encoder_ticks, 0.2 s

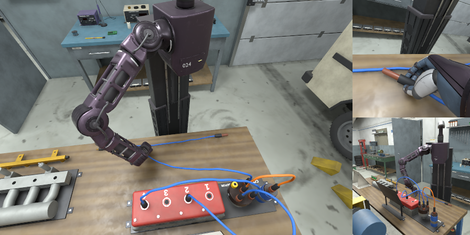R joints 45 60 -120 89 102 -45 -98, 133 -308 14, -28 -30 -91, -55 83 -10, 13, tips 12 27 103, 20 53 105, 5 53 103, -8 33 52, -17 33 47. Torso joints 896. Base. Camera 586 -334 803, -56 31 -77, 49 87 -1
2564,2727,685,3065,3213,1536,929,13,12,27,103,20,53,105,5,53,103,-8,33,52,-17,33,47,896,0,0,2048

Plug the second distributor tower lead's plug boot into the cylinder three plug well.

2606,2782,679,3154,3154,1534,1000,0,14,40,100,19,44,102,5,47,101,-8,33,51,-17,33,45,896,0,0,2048
